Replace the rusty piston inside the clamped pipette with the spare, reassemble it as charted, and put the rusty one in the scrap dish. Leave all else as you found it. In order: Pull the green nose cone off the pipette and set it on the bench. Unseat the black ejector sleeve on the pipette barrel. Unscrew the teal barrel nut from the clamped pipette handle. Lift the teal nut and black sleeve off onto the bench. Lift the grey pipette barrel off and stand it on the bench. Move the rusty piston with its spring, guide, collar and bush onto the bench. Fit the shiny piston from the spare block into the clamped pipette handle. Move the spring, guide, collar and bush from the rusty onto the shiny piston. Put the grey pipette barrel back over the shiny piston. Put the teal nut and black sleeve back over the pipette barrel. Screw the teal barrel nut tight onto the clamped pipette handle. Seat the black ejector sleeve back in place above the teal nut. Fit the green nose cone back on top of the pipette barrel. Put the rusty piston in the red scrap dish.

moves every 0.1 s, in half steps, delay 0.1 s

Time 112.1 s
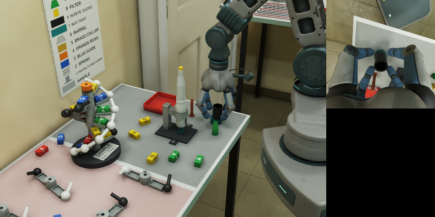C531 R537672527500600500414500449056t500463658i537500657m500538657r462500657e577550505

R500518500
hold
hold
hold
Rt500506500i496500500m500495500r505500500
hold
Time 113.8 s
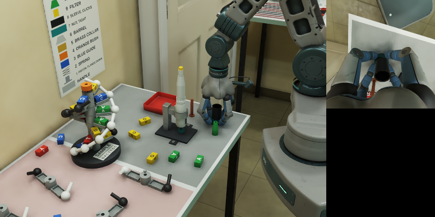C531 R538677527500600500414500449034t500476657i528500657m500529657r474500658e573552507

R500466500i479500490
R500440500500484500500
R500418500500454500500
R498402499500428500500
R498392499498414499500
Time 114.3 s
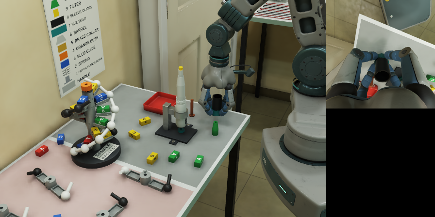C531 R537665527500600500423500437032t500477657i527500657m500528657r475500657e582548502

R495386497499410497500
R492386495501408498500
R485386490500408500500
R476390486498408499500
R460396481499408497500
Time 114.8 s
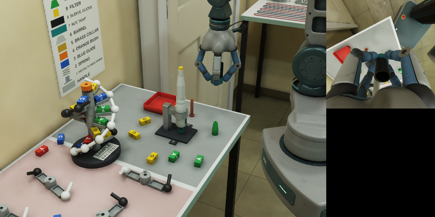C531 R536635526499600501493501400032t500477657i527500657m500528657r475500657e596545494

R443406470499406497500
R428424460498406499500
R414450453500408500500
R411474453500416500500
R419496456500426500500
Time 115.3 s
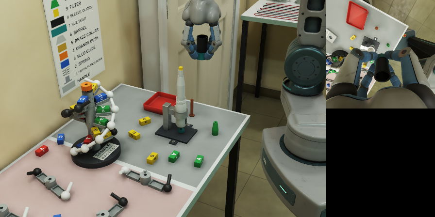C531 R520613517500600500570500429032t500477657i527500657m500528657r475500657e589545494

R444518468500446500500
R472538484500470500500
R492544495500488500500
R498540499
R500528500
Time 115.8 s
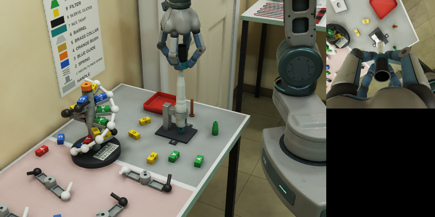C531 R508618510501600500593499464032t500477657i527500657m500528657r475500657e578546496

hold
R502504501
hold
hold
R497510501
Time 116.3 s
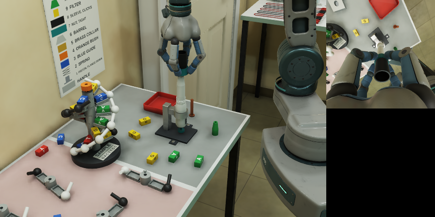C531 R508622510500600500593500464032t500477657i527500657m500528657r475500657e577546496

R496522499
R496530499i478501490r521501489
R497530501
R500530500
R500532500e497508505
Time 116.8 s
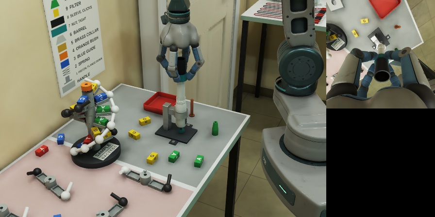C531 R507628510500600500593500464032t500477657i527500657m500528657r475500657e575546496

R500532500
R503530499
R498530499
R500530500
R500528500
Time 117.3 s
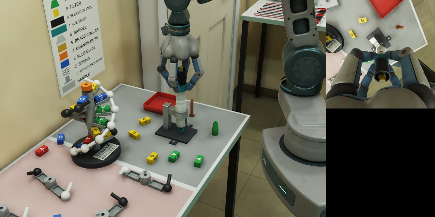C531 R507637510500600500593500464032t500477657i527500657m500528657r475500657e574548497

R500524500
R500516500
hold
Rt500514494i478501489r521501489
hold
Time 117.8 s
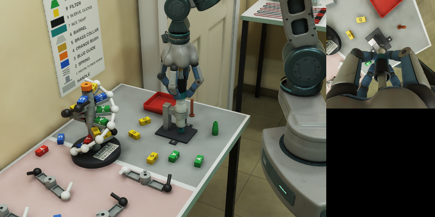C531 R507642510500600500593500464032t500477657i527500657m500528657r475500657e572548497

hold
R500502500
R500504500
R500506500
R500508500
R500510500
R500512500
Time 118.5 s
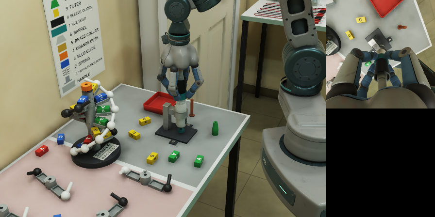C531 R507643510500600500593500464032t500477657i527500657m500528657r475500657e571548498

R500512500
R500496500
hold
hold
hold
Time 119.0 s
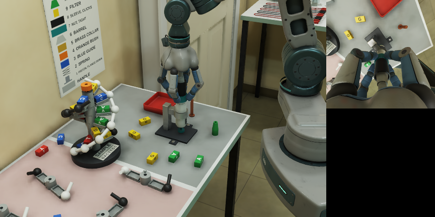C531 R507645510501600500593499464032t500477657i527500657m500528658r475500657e571549498

hold
hold
R500502500i478501489r522501489
R500504500i478501489r522501489
R500506500i478501489r522501489
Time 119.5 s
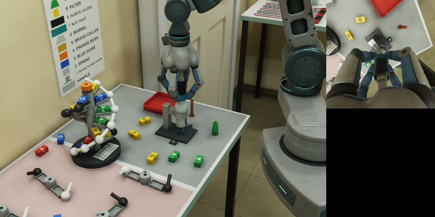C531 R507644510500600500593500464032t500477657i527500657m500528658r475500657e571548498

R500506500i478501489r522501489
R500506500i479501489r522501489
R500506500i479501489r522501489
R500500500i479501490r522501489
Ri479501490r522501489
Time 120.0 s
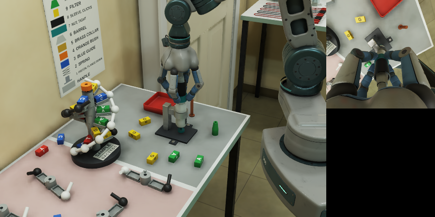C531 R507645510500600500593500464032t500477657i527500656m500528658r475500657e571549498

Ri479501489r522501489
Ri479501489r522501489
Ri479501490r522501489
Ri479501490m500476488r522501489
Ri479501490r522501489
R500500500500518500500i479501490r522501489
R500500500500540500500i479502490r522502489
R500500500500568500500i479502490r522502489
R500500500500592500500i479502490r522502489
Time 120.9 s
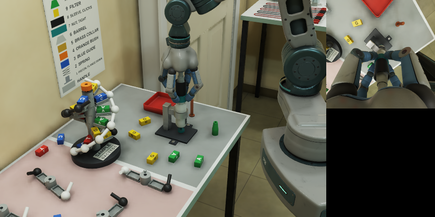C531 R507645510500600500584500446032t500477657i527500656m500528657r475500657e571549498

R500500500500604500500i479502490r522502489
R498500499500608500500i479502490r522502489
R498500499500608500500i479502490r522502489
R497500498500608500500i478502490r521502489
R497500498500608500500i478502490r521502489
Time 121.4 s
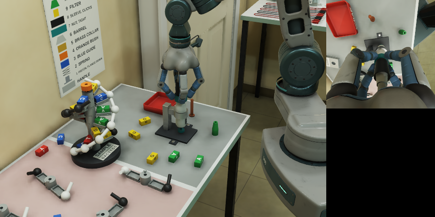C531 R507645511500600500503500400032t500477657i527500657m500528657r475500657e570548497

R497500498500608500500i478502490r521502489
R495502497500608500500i478502489r521502489e501504503
R495502497501608503500i478502489r521502489
R494500498501606503500i478502489r521502489
R492502497500606500500i478502489r521502489
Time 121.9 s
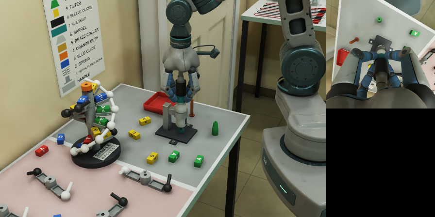C531 R508645511500600500417500444032t500477658i527500657m500528657r475500657e571548497

R492500497499608502500i478501489r521501489
R491500499501608503500i479501489m501477489r521501489
R491502499501608503500i479501489r521501489
R490502501501608503500i479501490r521501489
R490500501501608503500i479501490r522501489
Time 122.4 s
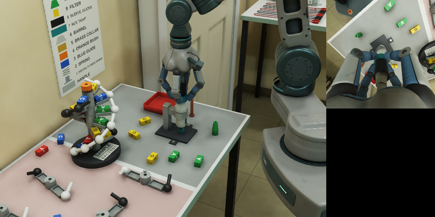C531 R508645510501600500408501539032t500476658i526500656m500527657r475500657e570547497

R490500501501608503500
R491502503501608503500e498504503
R491502503501608503500
R491500503501608503500
R492502504502608501500
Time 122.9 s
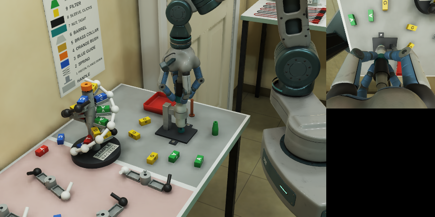C531 R508645510501600500483500598032t500476658i526500656m500528657r475500657e570547497

R492502504502608501500
R494502506502610501500
R494502506501610503500
R495502504501608503500e501500503
R497502505500608500500
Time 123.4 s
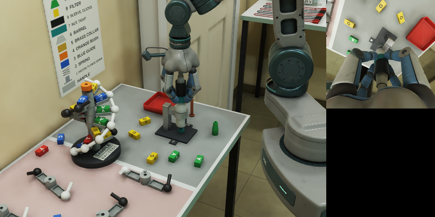C531 R507645510500600500574500568032t500477657i526500656m500528657r475500657e569547496

R497502505500606500500
R498502503502582501500
R498502503502550501500
R498502503500532500500
R498502503500528500500
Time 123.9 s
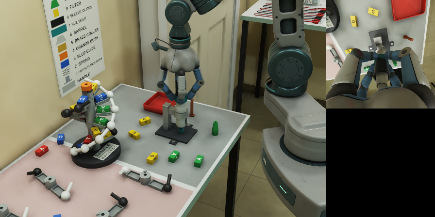C531 R507645510500600500600500502032t500477657i526500656m500528657r475500657e569546495

R499500504500528500500e493498486
R498500503500526500500e484496466
R498502503501526498500e478496450
R499502502503528499500e475498443
R499502502503532499500e471500435
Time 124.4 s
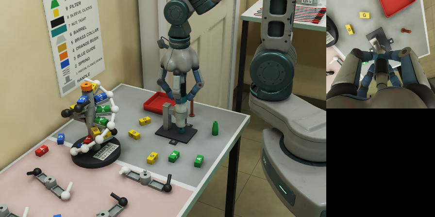C531 R507645510500600499597500477032t500477657i526500656m500528657r475500657e567546489

R499502502500536500500e462502427
R499502502500534500500e460502433
R500502500501520498500
hold
hold
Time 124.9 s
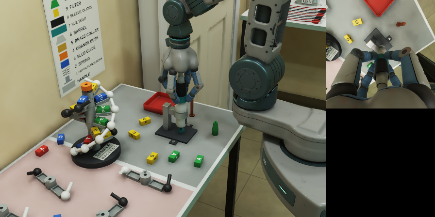C531 R507645510500600500588500453032t500477657i526500656m500528657r475500657e559546474

R500500500t500509496i486501494m500484493r515501493e496500492
Rt500502499i497500499m500496499r504500499e493500488
R500498500t500498500i502500500m500502500r498500500
R500498500500492500500t500497500i503500500m500503500r496500500
R500498500500456500500t500491500i506500500m500506500r493500500
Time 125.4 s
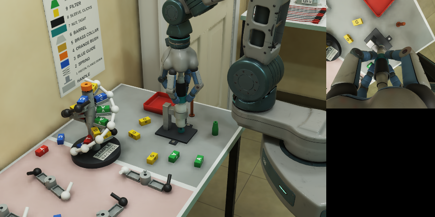C531 R507645510500600500589500454036t500475658i529500657m500530658r473500657e558546473

R500500500500416500500t500491500i508500500m500507500r493500500
R499500502500396500500t500494500i504500501m500503500r496500500
R500500500500392500500i500500501m500499500e517498525
R500500500500392500500
R502500501500392500500i499500500
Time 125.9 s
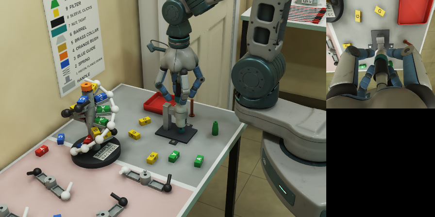C531 R507645510500600500594499533049t500466658i534500658m500535658r467500657e561546477

R500500500499392502500
R501498498499392502500
R502498501500392500500
R500500500500394500500e510500525
R500500500500394500500
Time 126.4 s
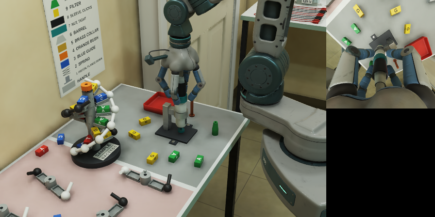C531 R507645510500600500523500597048t500466658i533500657m500533658r467500657e564546482

R502500501500392500500
R500500500500392500500
R500500500500392500500
R500498500500392500500
R500500500500392500500
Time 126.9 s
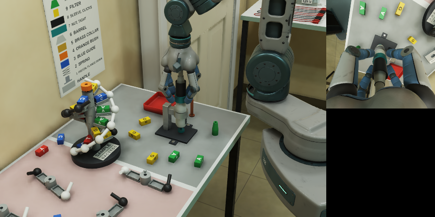C531 R507645510500600500431500572048t500466658i533500657m500533658r467500657e567546487

R500500500501394498500
R500500500500394500500
R500500500500392500500
R500500500500392500500
R500498500500392500500
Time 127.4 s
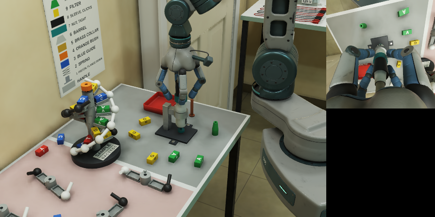C531 R507645510500600500402500481048t500466658i533500657m500533658r467500657e568546490

R502498501500392500500e506502516
R503500499500392500500
R501500498500392500500
R498500499500392500500
R500500500500394500500
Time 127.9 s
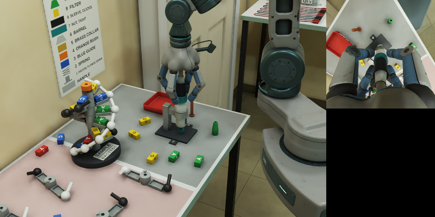C531 R507645510500600500463500407048t500466658i533500657m500533658r467500657e569546493

R502500501502394501500
R502500501502392501500
R500500500500392500500
R500500500500392500500
R500498500500392500500
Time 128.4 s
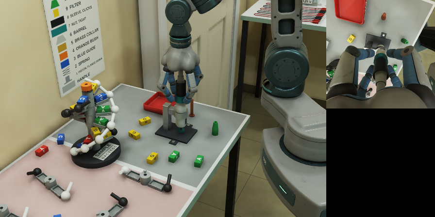C531 R507645510500600500558500419048t500466658i533500657m500533658r467500657e569546495

R501498498500400500500
R500500500500436500500
hold
R500500500
hold
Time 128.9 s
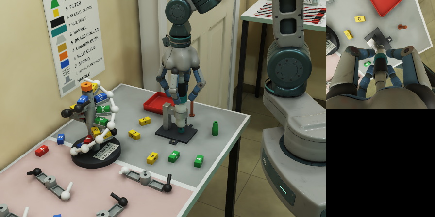C531 R508644510500600500593500464048t500466658i533500657m500533658r467500657e570546495

Rt500505500i495500500m500495500r504500500
hold
Rt500505500i495500500m500495500r504500500
Rt500505500i495500500m500495500r504500500
Rt500505500i495500500m500495500r504500500
Rt500501500i495500500m500499500r504500500
